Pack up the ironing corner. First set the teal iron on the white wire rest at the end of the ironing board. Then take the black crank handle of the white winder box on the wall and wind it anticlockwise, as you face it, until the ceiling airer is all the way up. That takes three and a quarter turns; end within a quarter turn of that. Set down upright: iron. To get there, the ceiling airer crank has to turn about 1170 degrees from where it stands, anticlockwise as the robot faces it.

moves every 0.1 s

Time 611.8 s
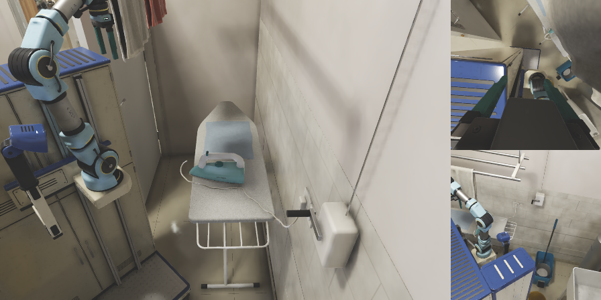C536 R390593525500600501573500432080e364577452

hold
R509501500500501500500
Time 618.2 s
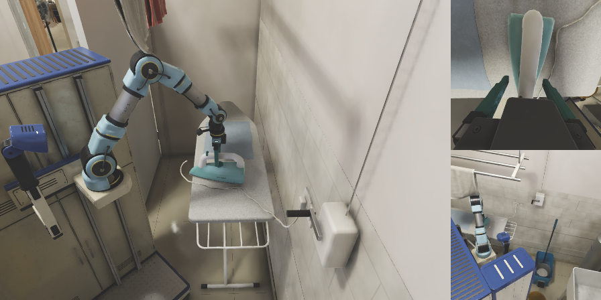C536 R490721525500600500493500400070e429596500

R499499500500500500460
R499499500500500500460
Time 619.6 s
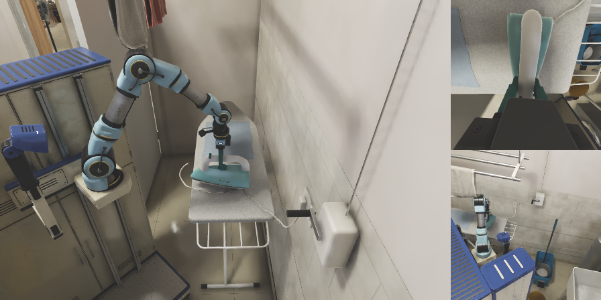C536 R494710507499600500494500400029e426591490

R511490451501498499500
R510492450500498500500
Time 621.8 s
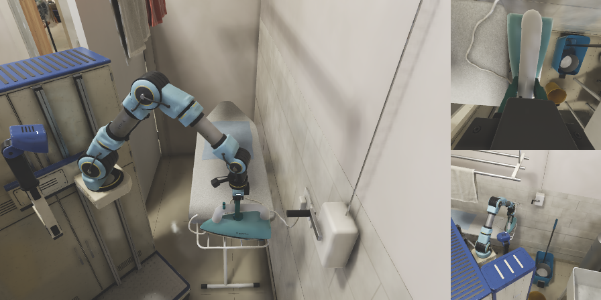C536 R510717439499600500503500400029e441599461

hold
hold
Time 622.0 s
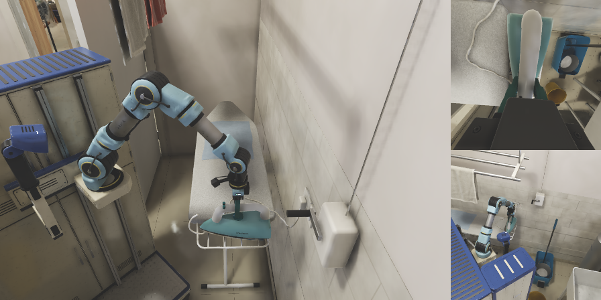C536 R510717439499600500503500400029e441599461

hold
hold
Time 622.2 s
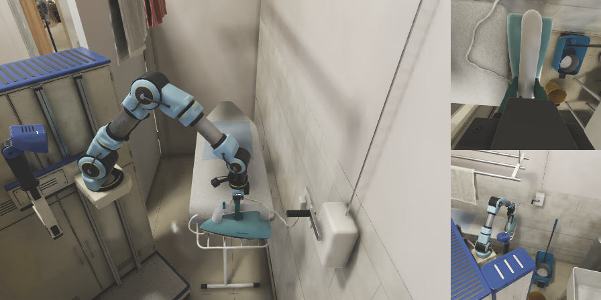C536 R510717439499600500503500400029e441599461

R499503500
R499511500
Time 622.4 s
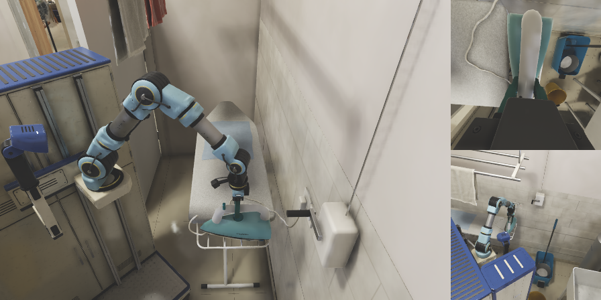C536 R510720439500600500503500400029e442600460

R499513500
R499509500
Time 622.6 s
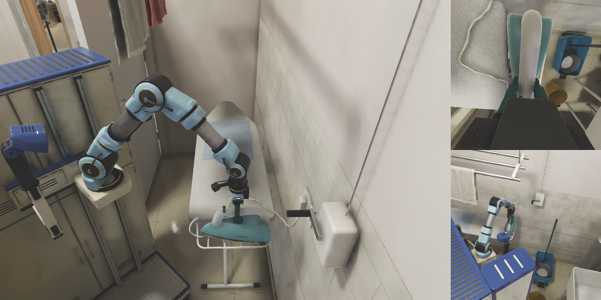C536 R510723439499600500503500400029e444601460

R499506500
R499504500
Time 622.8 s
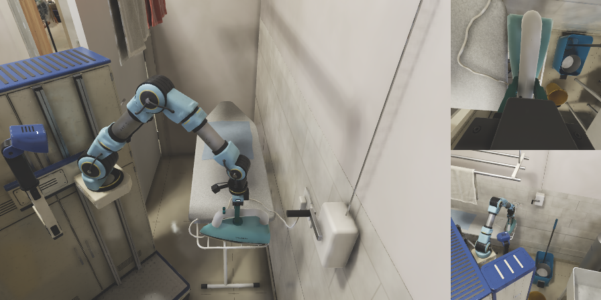C536 R510725439499600500503500400030e445602460

hold
R499501500
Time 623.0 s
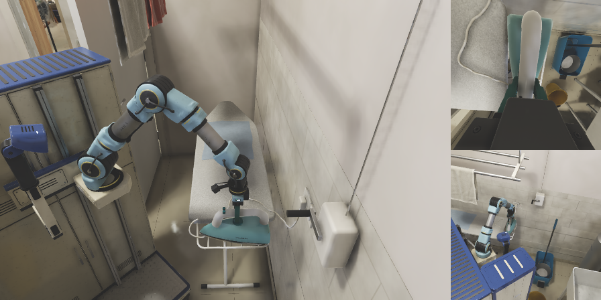C536 R510725439499600500503500400029e445602460

hold
hold
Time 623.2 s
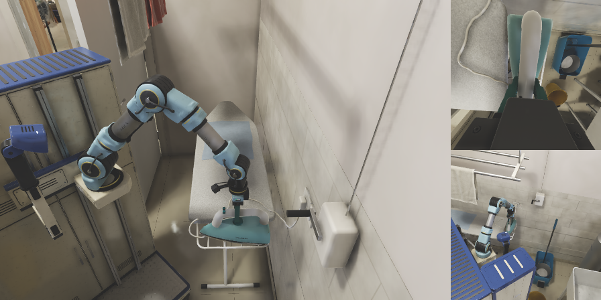C536 R510725440499600500503500400029e445602460

R499503499501499500529
R499502499
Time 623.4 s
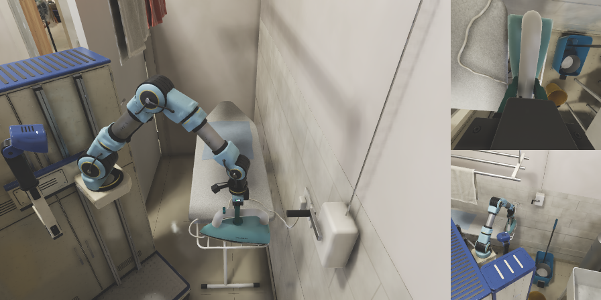C536 R510725439499600500503500400035e445603460

hold
R499499501
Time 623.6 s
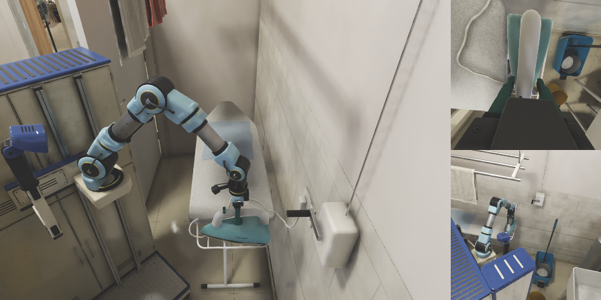C536 R510725439499600500504500400048e445603460

hold
hold
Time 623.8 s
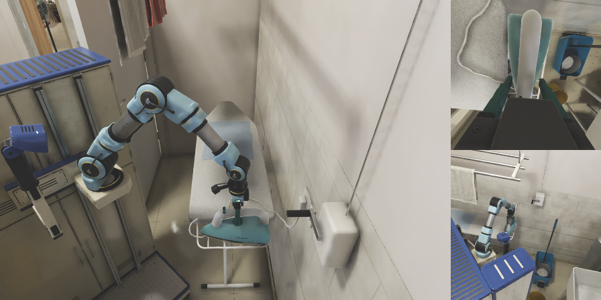C536 R510725439499600500504501400058e445603460

hold
R500483499
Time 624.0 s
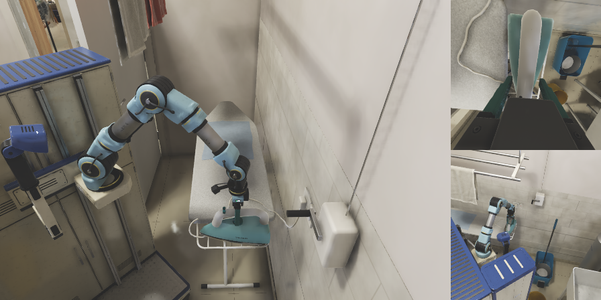C536 R510725439499600501504501400058e445603460

R500466498
R501453497
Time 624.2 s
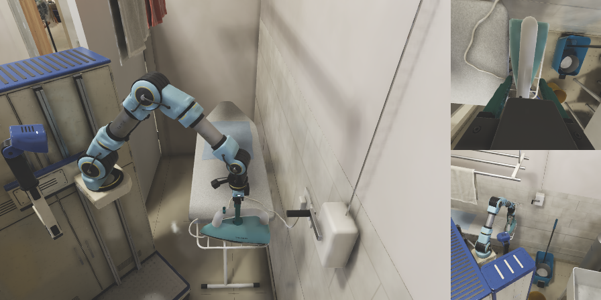C536 R510716439499600500504501400058e442600460

R503450495499500499500
R505448491495499497500
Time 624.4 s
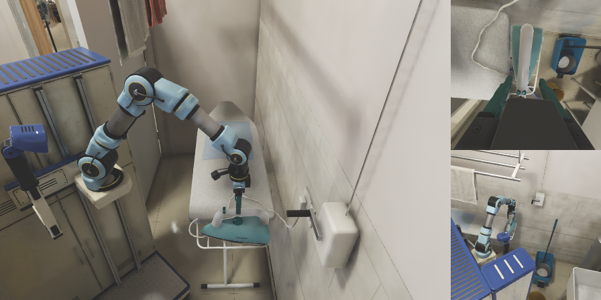C536 R511705437501600499504499400058e437596461

R507448488491498494500
R509449485488497492500
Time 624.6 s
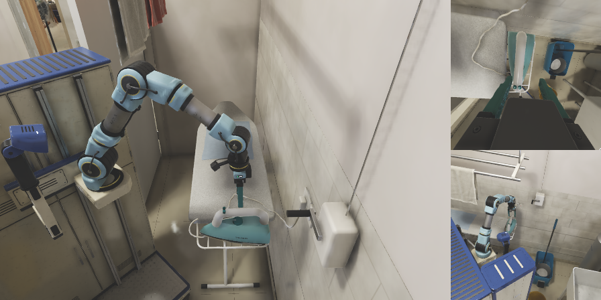C536 R512696436505600494505493400058e432592463

R510451482486497491500
R512454480486496490500
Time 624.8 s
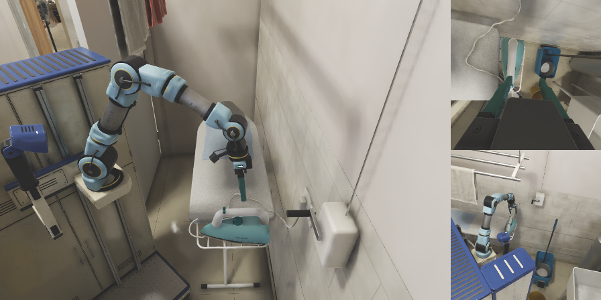C536 R514686432511598484506483402058e427589465

R513457480486496490500
R514460479485496490500
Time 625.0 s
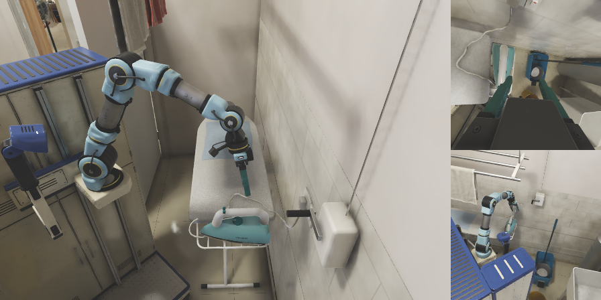C536 R518674426521594472508470405058e423586467

R515462478485496490500
R517464475485496490500
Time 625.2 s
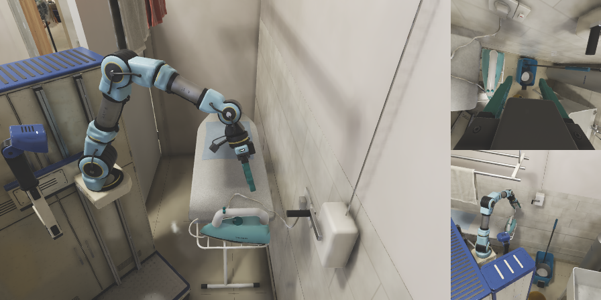C536 R521666421529588462508459409058e420585468

R519465473485497490500
R522466470485497490500
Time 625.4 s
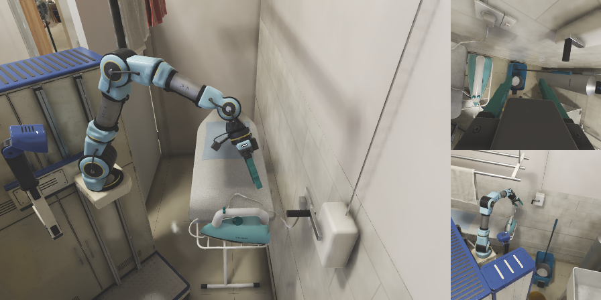C536 R526658415536581454506448415058e419584469

R525468467486496490500
R526475466488496492500
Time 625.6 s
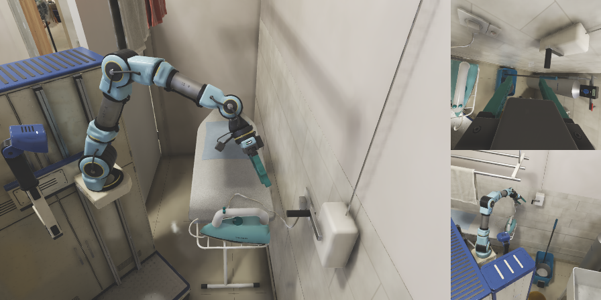C536 R531652408543573447505440420058e420585470

R526482468490498493500
R522490474492498495500
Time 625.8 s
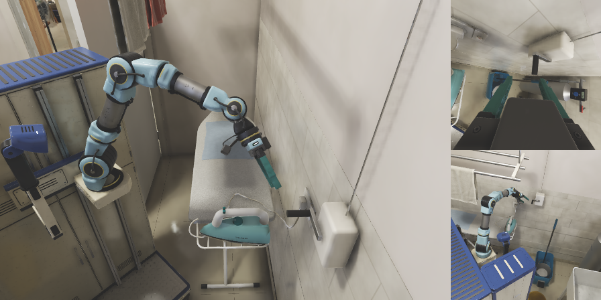C536 R537649402547568443503434425058e424587469

R517495481495499496500
R509497489
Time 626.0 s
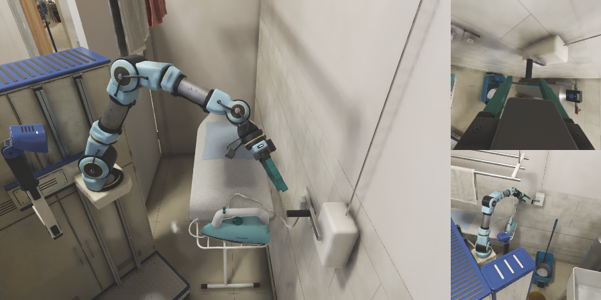C536 R540648398549565442502432427058e427588468

R503499497499500499500
R499499500
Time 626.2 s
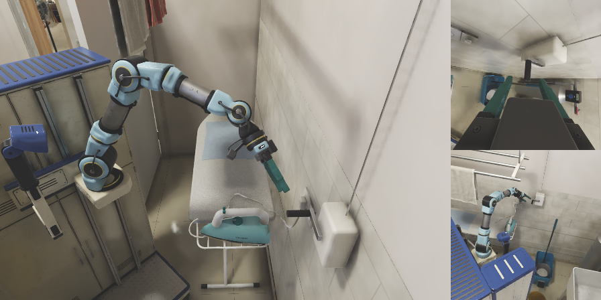C536 R541648398549564441502432427058e427589468

hold
hold
hold
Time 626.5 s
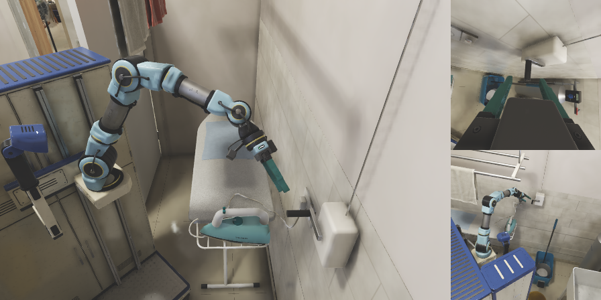C536 R541648398549564441502432427058e427589468

R505508490
R511517480
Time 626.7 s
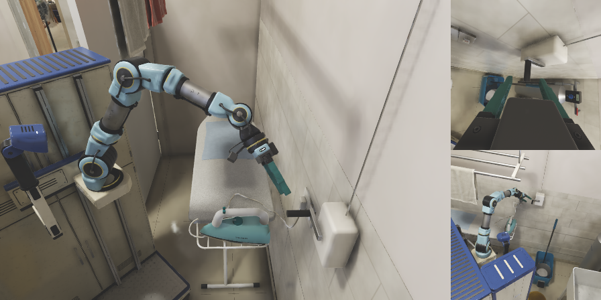C536 R542651395549564441502432427058e429590467

R516524474
R517524473
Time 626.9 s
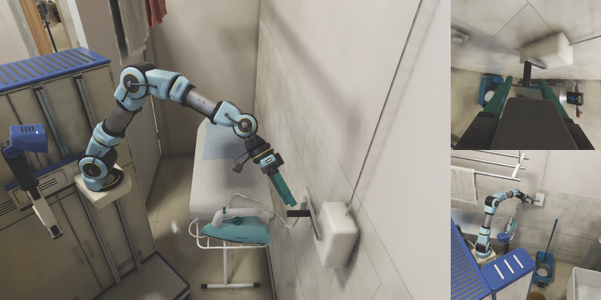C536 R545655391549564441502432427058e434593465

R517524475500500500500
R516522478
